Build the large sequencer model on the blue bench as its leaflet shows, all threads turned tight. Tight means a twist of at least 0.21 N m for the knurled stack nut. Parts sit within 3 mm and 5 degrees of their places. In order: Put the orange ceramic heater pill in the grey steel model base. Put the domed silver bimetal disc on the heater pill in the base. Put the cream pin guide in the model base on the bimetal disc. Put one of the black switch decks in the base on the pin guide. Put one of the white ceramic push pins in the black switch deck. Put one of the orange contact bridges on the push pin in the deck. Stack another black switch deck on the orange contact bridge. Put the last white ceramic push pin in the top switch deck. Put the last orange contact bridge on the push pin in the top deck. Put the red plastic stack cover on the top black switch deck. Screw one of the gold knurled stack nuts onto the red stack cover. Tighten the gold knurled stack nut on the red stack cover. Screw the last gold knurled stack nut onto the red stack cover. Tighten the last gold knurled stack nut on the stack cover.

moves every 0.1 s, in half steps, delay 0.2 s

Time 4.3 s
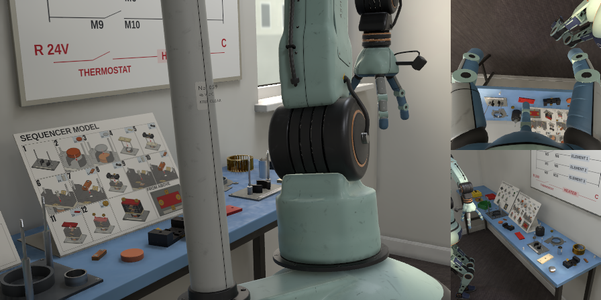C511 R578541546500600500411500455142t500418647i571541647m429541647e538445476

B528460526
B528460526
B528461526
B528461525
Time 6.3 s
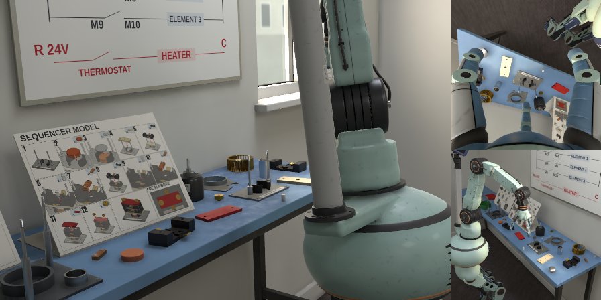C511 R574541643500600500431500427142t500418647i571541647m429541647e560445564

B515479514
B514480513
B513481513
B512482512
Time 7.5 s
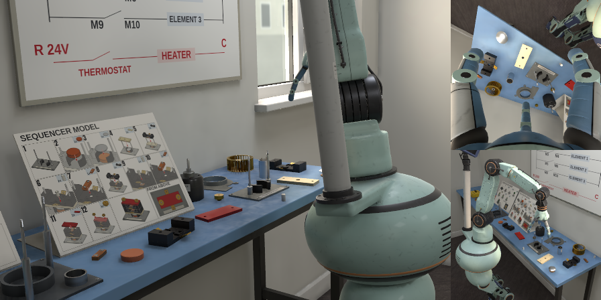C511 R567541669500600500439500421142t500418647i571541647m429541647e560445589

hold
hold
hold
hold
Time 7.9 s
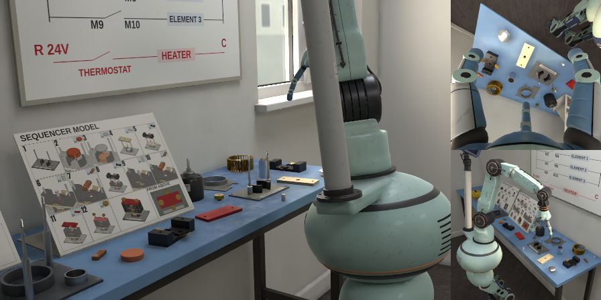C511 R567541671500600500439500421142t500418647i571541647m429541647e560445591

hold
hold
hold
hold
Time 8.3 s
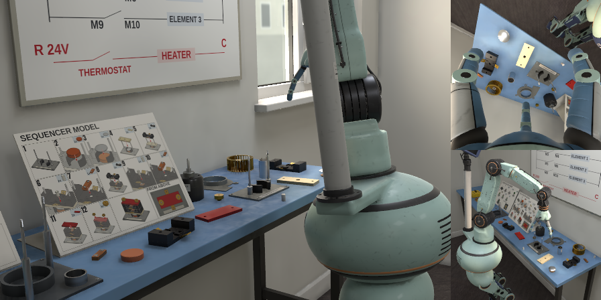C511 R567541671500600500439500421142t500418647i571541647m429541647e560445590

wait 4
R481502479500502500500t500504500i496498500m504498500
R462506456500504500500t500512500i490494500m510494500
R443514432500506500500t500512500i490494500m510494500
R433524420500508500500t500509499i491495499m509495499
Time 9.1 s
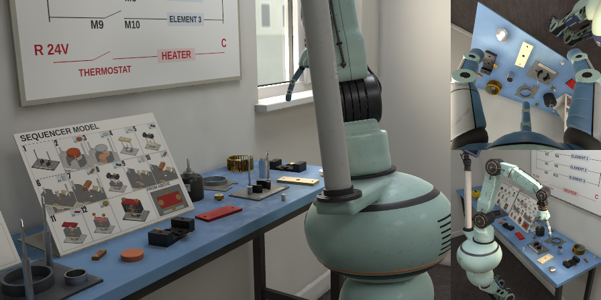C511 R563541666500600500438500422136t500424647i566538647m434538647e560443586

R425530413500510500500t500506500i491495500m509495500
R424532412499512501500t500505500i490495500m510495500
R422534410499512501500t500506500i490494500m510494500
R422536410499512501500t500507500i490494500m510494500
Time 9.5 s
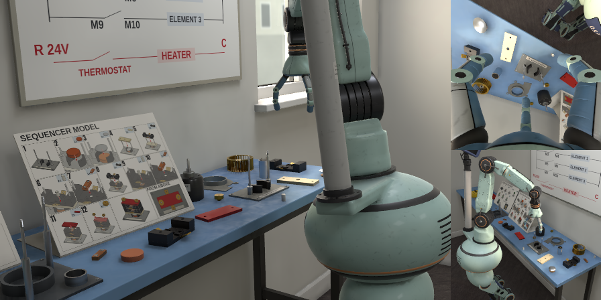C511 R547547648501600500432501426110t500435647i553531647m447531647e559441573

R424536412499514501500t500508500i490494500m510494500
R422536410499516501500t500508500i496498500m504498500
R422536410497516503500t500508500i496498500m504498500
R422536410499516504500t500508500i496498500m504498500
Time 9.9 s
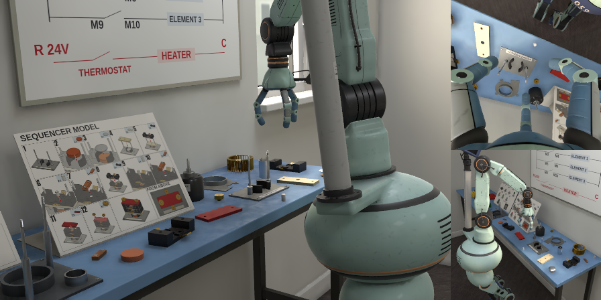C511 R528556626501600501424501435086t500445647i543525647m457525647e562440566

R422538410500516503500t500508500
R424536412499516501500i489494498m511494498
R422536410497518503500i499499500m501499500
R421538412497518503500
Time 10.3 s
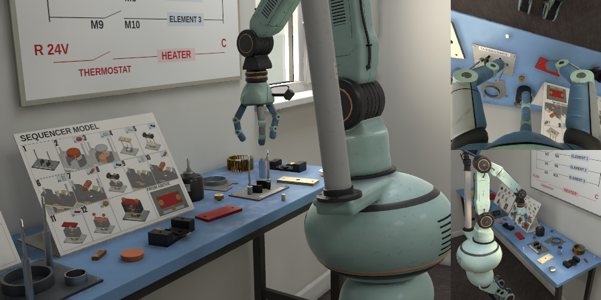C511 R514563609501600501417502444072t500454647i537522646m463522646e562440568

R421538412497518503500t500501500
R421538409497518503500
R421536409497516503500
R421536409497516503500
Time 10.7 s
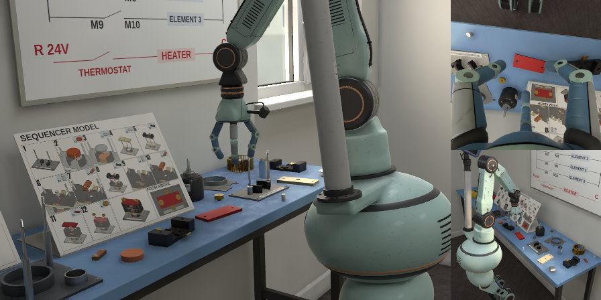C511 R498571589501600501411501455073t500455647i538522647m462522647e552442573

R421538412497516500500
R421538412497516500500
R421536409497516503500
R421536409497516503500
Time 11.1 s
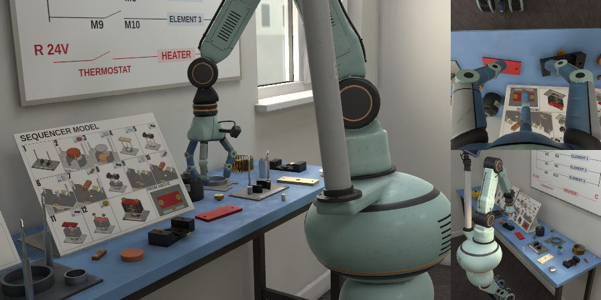C511 R481579570501600501406502466073t500455647i538522647m462522647e534447572

R421538409499514501500
R421538412499512501500
R420540410499512501500
R422540413497512503500
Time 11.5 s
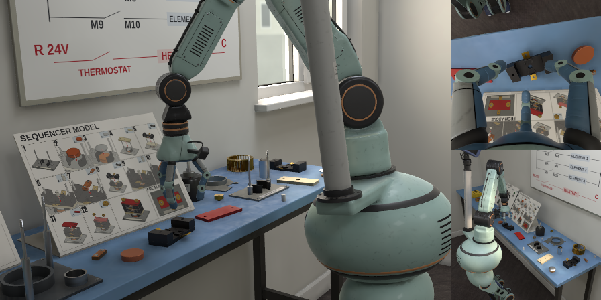C511 R464587550501600501403501477073t500455647i538522647m462522647e516456563

R428540416497510503500
R434540424499508501500
R447538442499506501500
R463532460499504501500
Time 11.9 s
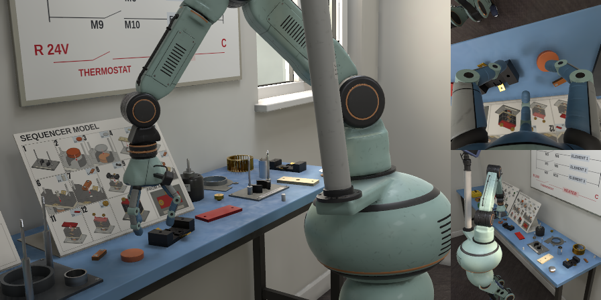C511 R449596532501600501401501484073t500455647i538522647m462522647e503468553

R481518479
hold
hold
hold
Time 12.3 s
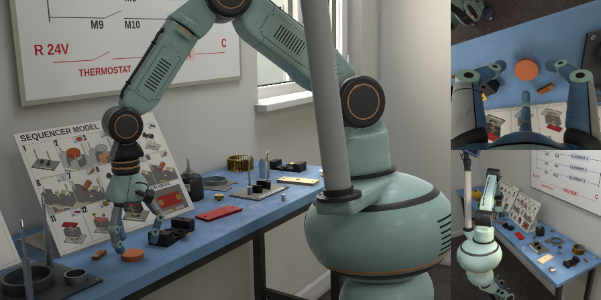C511 R444600526501600500401501486073t500455647i538522647m462522647e499473549

R499502501
R497506500
R497510500
R499512501
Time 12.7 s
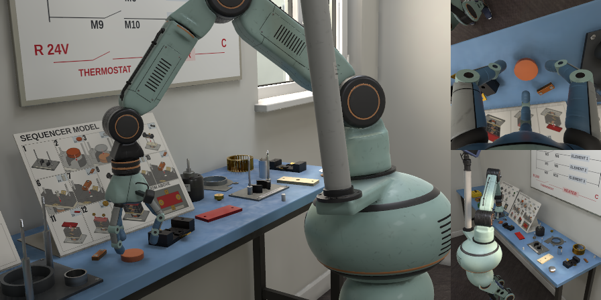C511 R444600526500600500401500486073t500455647i538522647m462522647e498474550

R497510503
R497510503
R499510501
R500510500
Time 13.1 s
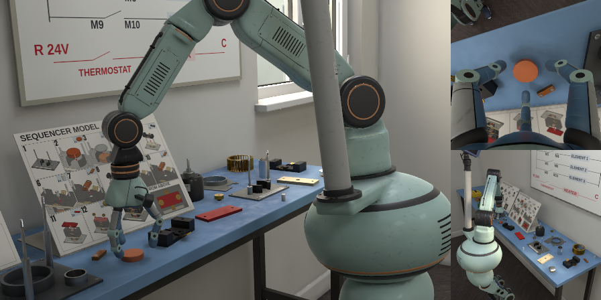C511 R444603527500600500401500486073t500455647i538522647m462522647e497475549

R500512500
R500512500
R499510501
R499510501
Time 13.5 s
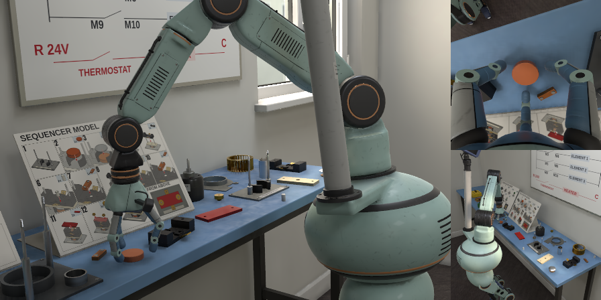C511 R444606527500600500401500486073t500455647i538522647m462522647e496477549

R500510500
R499510499
R500500500
Ri501501500
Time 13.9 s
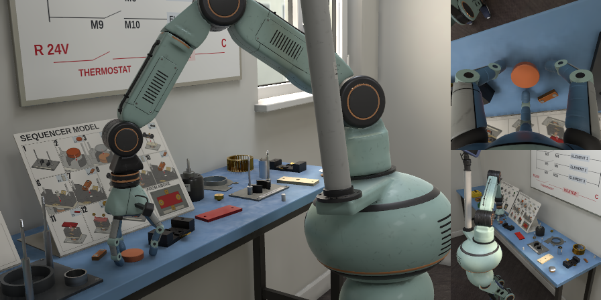C511 R443607527500600500401500486073t500455647i538522647m461522647e495478549

Rm500501500
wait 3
Rt500501499i499500500m501499499
R501502499t500505495i496498496m504497495
R501504499t500505495i496498495
R500506497t500505494i495497494m504498494
R500506497t500505494i496498494m504498494
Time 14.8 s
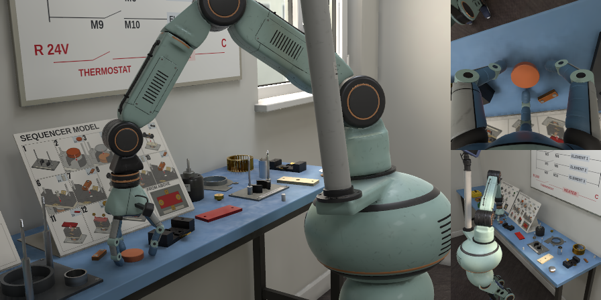C511 R444607527500600500401500486067t500459644i536521644m464520644e495478549

R501506499t500505494i496498494m504498494
Ri496498494m504498494
R500504500i496498495m504498495
R501506499t500501499i496497497m504498497
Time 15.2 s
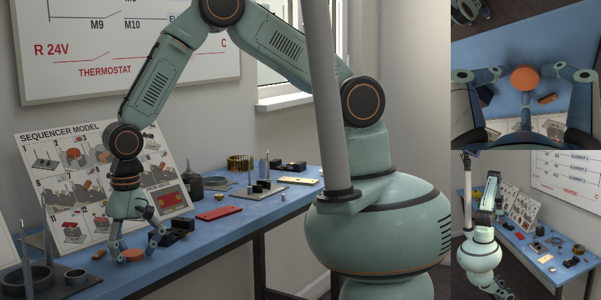C511 R444608526500600500401500486054t500465636i531518637m470517636e495479548

R501506499t500502498i496497498m504498499
R501504499t500503498m505497500
Rt500503498i495497500m502499500
R500502500t500500501i498499499m501499499
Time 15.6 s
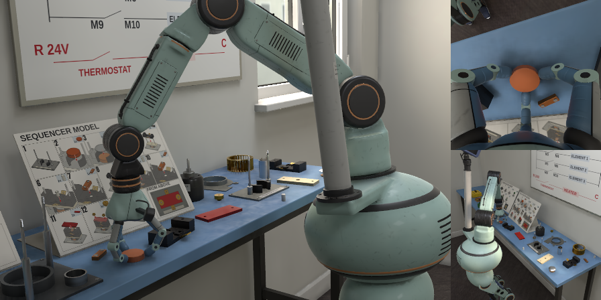C511 R444609526500600500401500486046t500467634i526515633m474515633e494479548

Rt500502501i495498498m504497498
Rt500504500i494497497m506497497
Rt500504499
Ri495497498
hold
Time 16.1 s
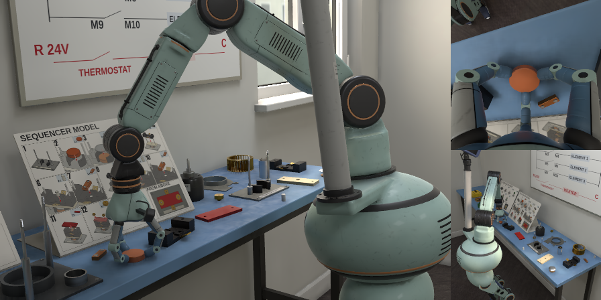C511 R444610526500600500401500486043t500468635i525514632m475514632e494479548

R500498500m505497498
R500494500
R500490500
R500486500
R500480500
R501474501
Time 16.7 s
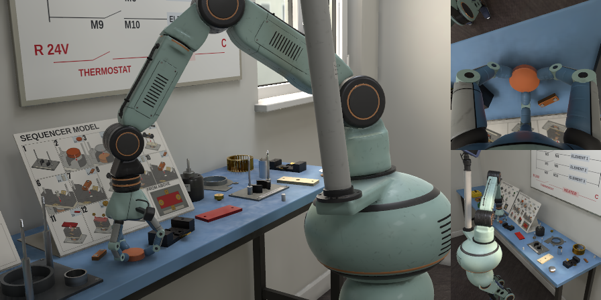C511 R444608526500600500401500486043t500468635i525514632m475514632e495478548

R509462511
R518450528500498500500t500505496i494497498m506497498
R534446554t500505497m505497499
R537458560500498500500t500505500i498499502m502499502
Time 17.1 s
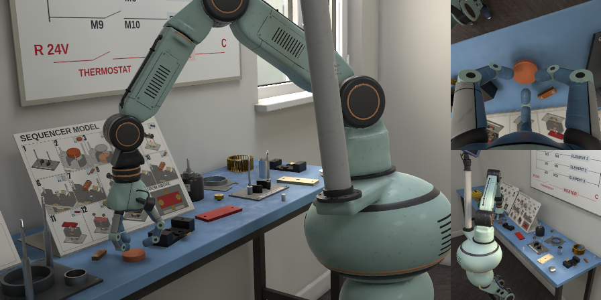C511 R445601528500600500401500486034t500471634i520511631m480512630e500472551

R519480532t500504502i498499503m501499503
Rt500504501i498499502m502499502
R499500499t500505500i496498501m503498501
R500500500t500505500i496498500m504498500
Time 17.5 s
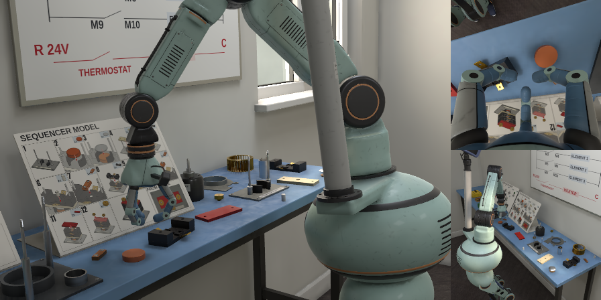C511 R451594537499600500401499484025t500477633i517510632m483510632e505466556

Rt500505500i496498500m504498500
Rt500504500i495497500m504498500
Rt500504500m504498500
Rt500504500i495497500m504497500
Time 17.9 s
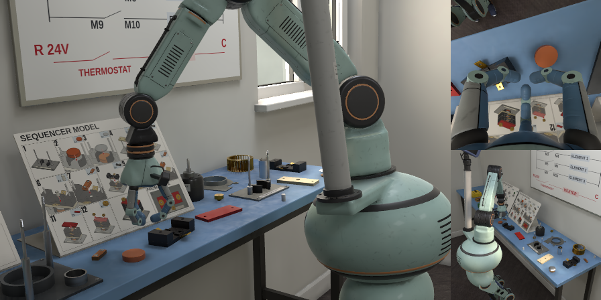C511 R451594537500600500401500484014t500483633i512507633m487507633e505466556

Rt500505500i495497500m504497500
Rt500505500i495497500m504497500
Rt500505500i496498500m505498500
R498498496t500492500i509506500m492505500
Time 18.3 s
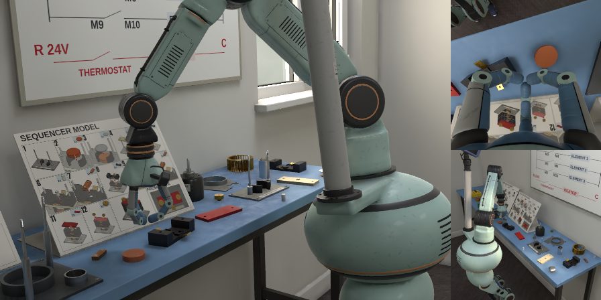C511 R451594537500600500401500484003t500489633i507504633m492504633e505466556

R491494486t500481500i518511498m482511499
R484496474t500478505i529517511m472517511
R479512461500502500500t500477512i526515514m475515514
R476526458t500482512
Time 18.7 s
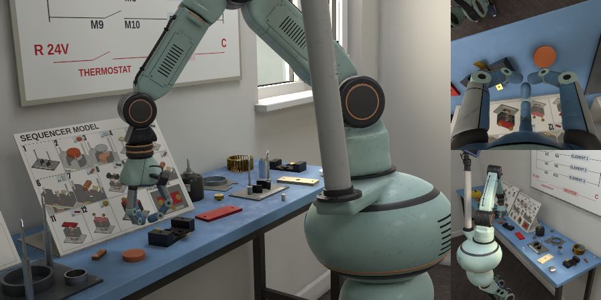C511 R449593534500600500401500484036t500474634i522513636m477513636e504466555

R481534465500502500500t500489507
R487530479
R494516492
Rt500499500
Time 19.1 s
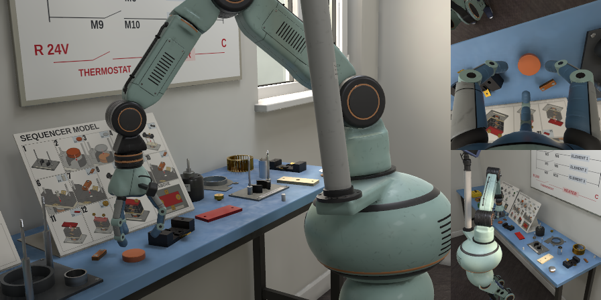C511 R445599527500600500401500486072t500457647i539523647m461523647e499473550

Rt500499500
hold
R500502500
R500506500
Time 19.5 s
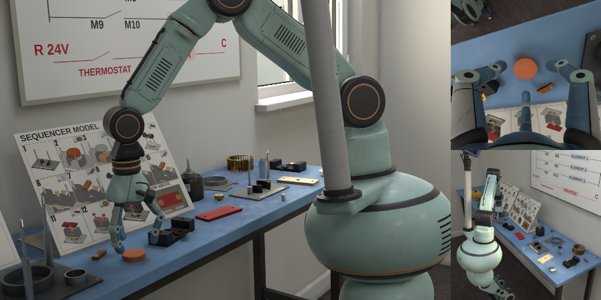C511 R445600526500600500401500486074t500455646i539523647m461523647e499473550

R500510500
R499510501
R499510501
R500510500
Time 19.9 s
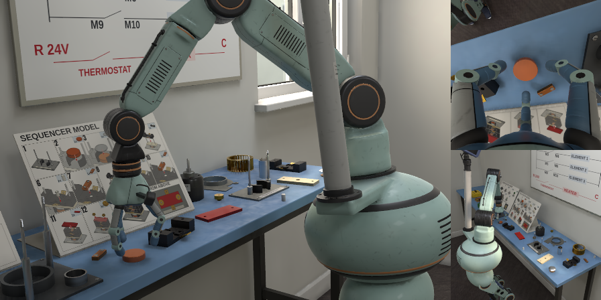C511 R445602526500600500401500486074t500455646i539523647m461523647e498474549

R501510501
R501510501
R499510501
R499512501
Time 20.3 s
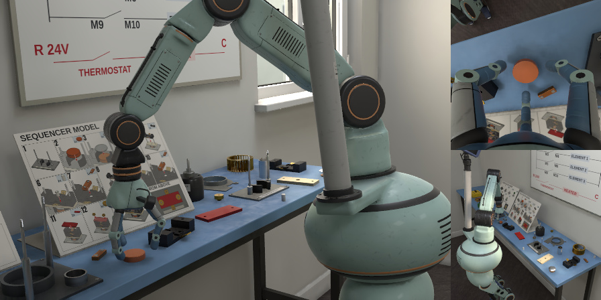C511 R445604527500600500401500486074t500455646i539523647m461523647e497475549

R500512500
R500510500
R500510500
R500510500
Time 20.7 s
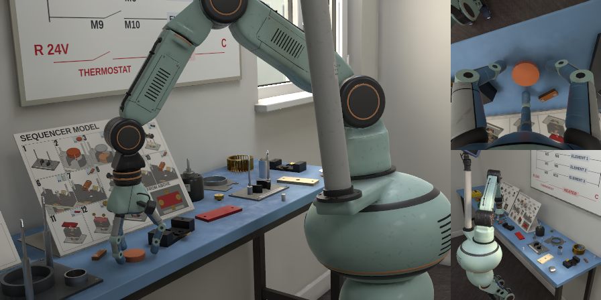C511 R445606527500600500401500486074t500455646i539523647m461523647e496477549

R500510500
R500500500
hold
hold
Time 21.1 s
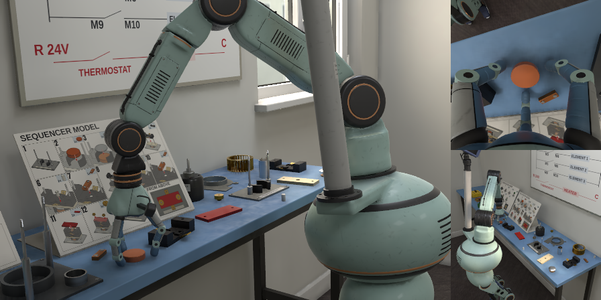C511 R445607527500600500401500486074t500455646i539523647m461523647e496477549

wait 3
R501502499t500505496i496497496m504497496
R501504499
R501506499t500505494i495497494m505497494
Rt500504494i496498494m504498494
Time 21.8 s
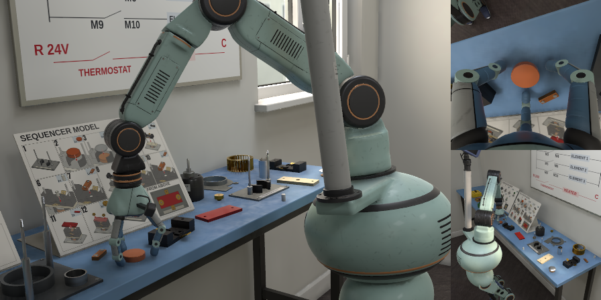C511 R445607527500600500401500486066t500459643i536520644m464520644e496477549

R501504499t500505494i496498494m504498494
R501506499i496498494m504498494
R500506500t500502498i496498495m504498495
R500504500t500501498i496498496m504498496
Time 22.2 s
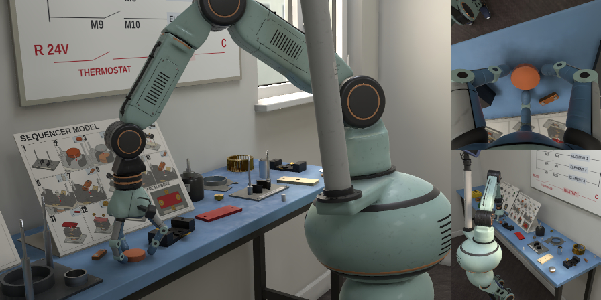C511 R445608526500600500401500486055t500465637i531518637m469518637e495478548

R501504499t500501498i496498498m504498498
R501504499t500502497i496498499m504498499
R500504497t500503498i495497500m502499500
R501506499t500504499i500500499m500500499
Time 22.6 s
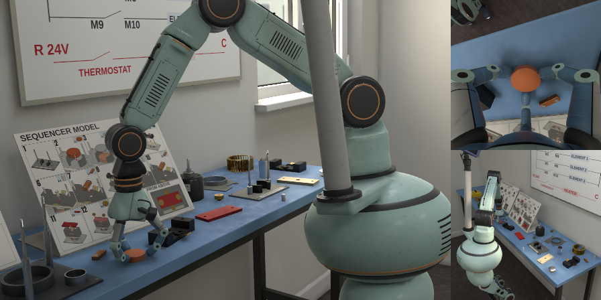C511 R445609526500600500401500486047t500466634i526515633m474515633e495478548

R500504500t500500501i499500500m501500500
Rt500501500i497498498m505498498
R500502500t500503499i493496497m507495497
Rm507496497
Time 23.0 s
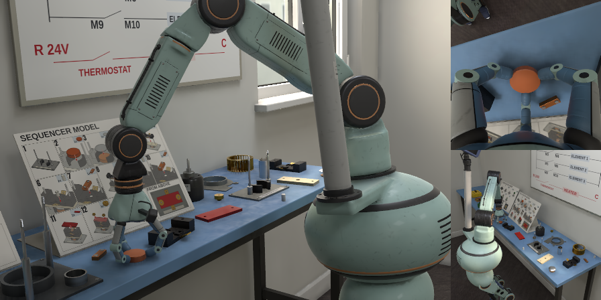C511 R445610526500600500401500486044t500468633i525515632m474515632e495479548

Ri494497498
Rm506497498
hold
R500498500
R500496500
R500490500
R500486500
R500480500
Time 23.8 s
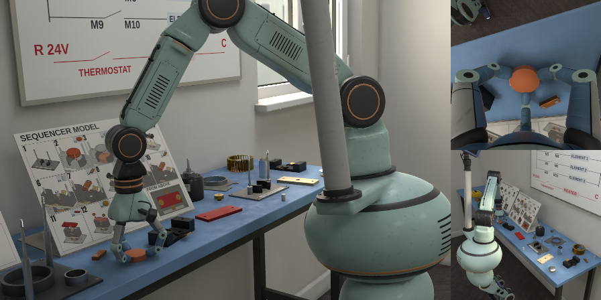C511 R445609526500600500401500486043t500468633i525514632m475514632e495478548

R501474501
R507460513
R518448528
R534446554500498500500
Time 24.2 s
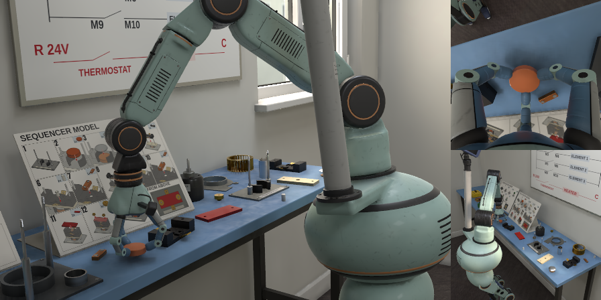C511 R445604526500600500401500486043t500468633i525514632m475514632e498474550

R548448578500496500500
R556454592499496499500
R560462597500496497500
R561470599501494499500
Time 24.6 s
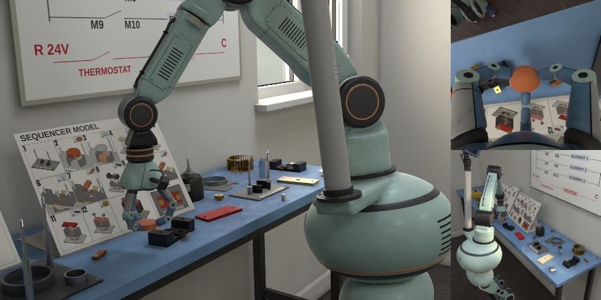C511 R453593540499600500401499484043t500468633i525514632m475514632e509462560

R561474601
R563478603501496499500
R563480603501494499500
R563480603501494499500
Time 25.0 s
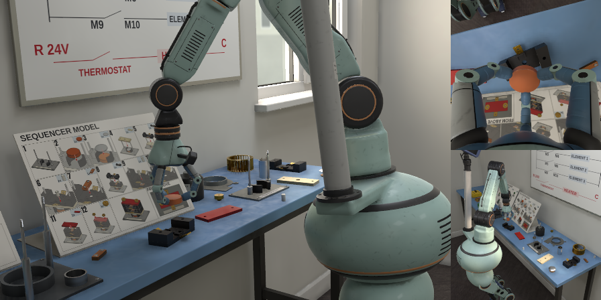C511 R466586561499600499402499481043t500468633i525514632m475514632e521454570

R562482600503494497500
R562482600503494497500
R561482601501494499500
R562482603501494499500
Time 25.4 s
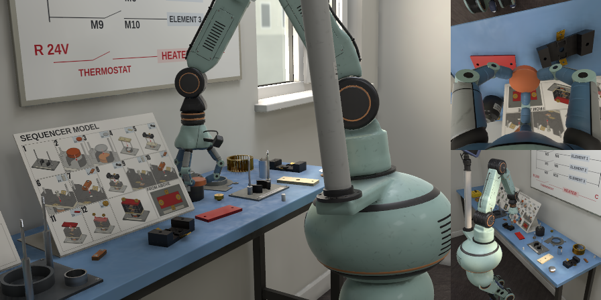C511 R480582583500600499403499476043t500468633i525514632m475514632e533449577

R565484606501494499500
R563484606503494500500
R561482604504494498500
R561482601503494497500
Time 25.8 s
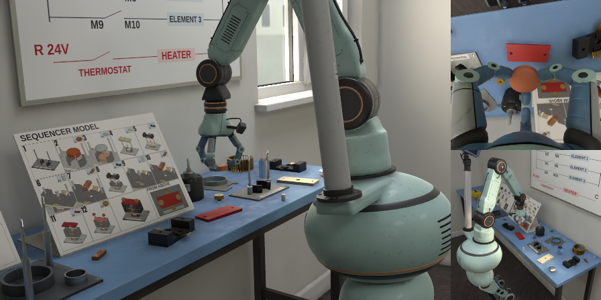C511 R495578609499600499404499471043t500468633i524514632m475514632e542446582

R561482601501494499500t500505498i495497498m505497498
R563482606501494499500
R563486603503494497500
R558496596503496497500
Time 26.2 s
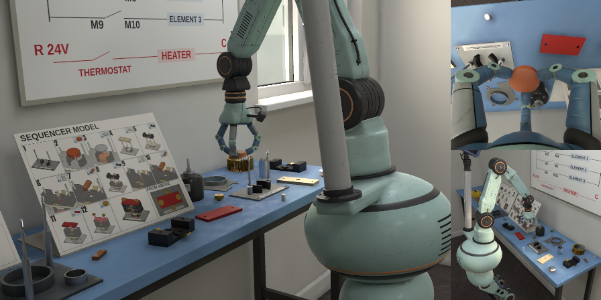C511 R507574628499600499405499467043t500468633i525514632m475514632e546446587

R551514583501496499500
R536546558
R521576536503498497500
R508592518503496497500
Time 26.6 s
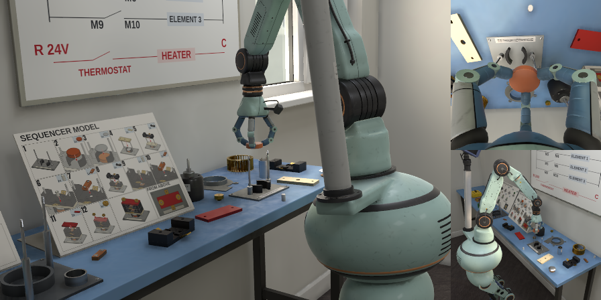C511 R518576647499600499407499464043t500468633i525514632m475514632e545450597

R500594506
R500576500
R501552499501500501500
R500526500
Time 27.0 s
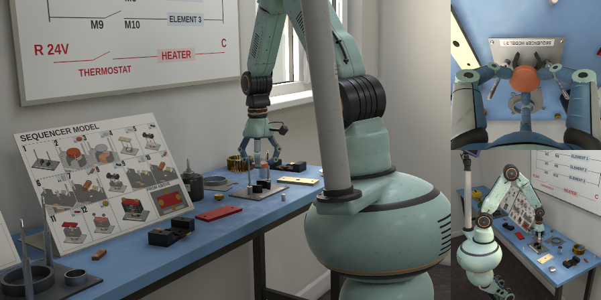C511 R520595650501600499407500462043t500468633i525514632m475514632e538459610

R500508500
hold
hold
hold
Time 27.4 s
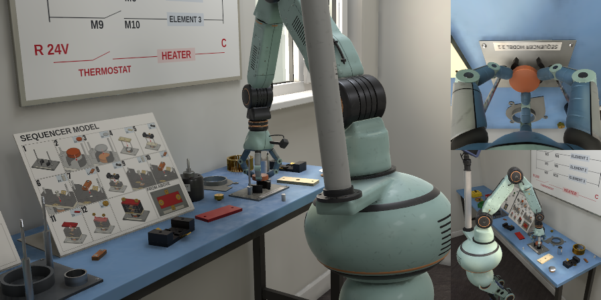C511 R520600650500600500407500463043t500468633i525514632m475514632e537461612

R497500497
R494502495
R494506495
R497510497
R500512500
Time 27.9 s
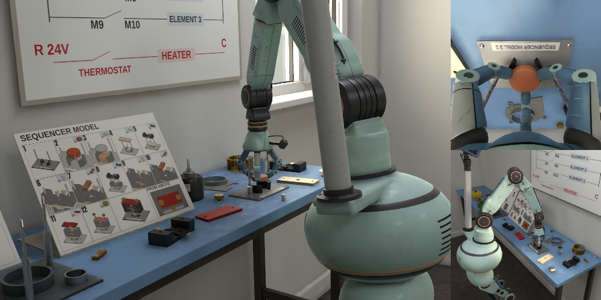C511 R519600649500600500407500463043t500468633i525514632m475514632e537461612

R500512500
R500512500
R500510500i495498498
hold
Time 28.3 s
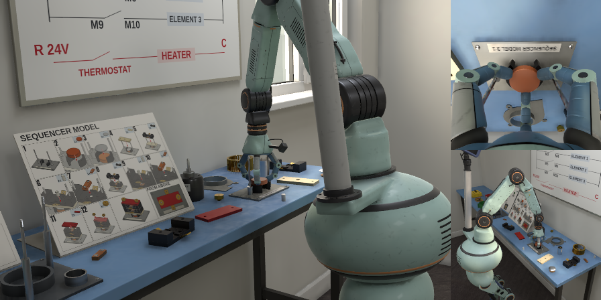C511 R519603649500600500407500463043t500469633i525514632m475514632e536462614

R500500500
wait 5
R500498500t500502499i497499499m503498499
Rt500499500i499500500m501500500
R500496500t500498503i502501500m498501500
R500496500t500495506i504502501m496502502
